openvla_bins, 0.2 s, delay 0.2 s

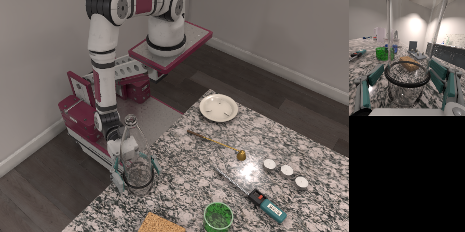R -94 175 897, 50 66 -56, -86 30 -41, 104. Camera 1752, 0 -68 -74

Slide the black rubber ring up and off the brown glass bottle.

128 128 128 128 128 128 141
